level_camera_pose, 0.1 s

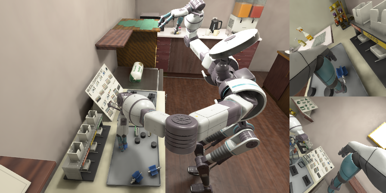R 170 300 1224, -48 88 5, -81 -42 -40, 119, tips 21 -14 152, 30 130 154, 6 130 155. L -124 797 634, -1 100 0, -4 0 100, 70, tips 22 4 153, 21 -119 155, 8 -55 93. Base. Camera 867, 0 59 81, 100 -1 0
R543575556452588505419458460119t500500500i500500500m500500500 L469699408499600500496500600070t500500500i500500500m500500500 B500500500

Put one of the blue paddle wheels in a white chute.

L469700409499600500496500600070t500499500i500501500
